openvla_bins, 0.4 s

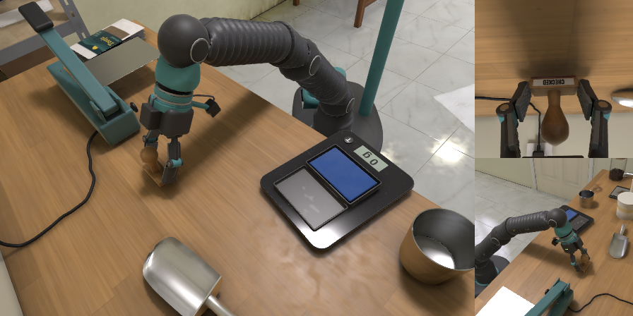R -149 16 581, -29 83 48, 66 53 -53, 61. Camera 1376, -11 -63 -77

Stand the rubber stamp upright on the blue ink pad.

172 109 97 122 129 136 136
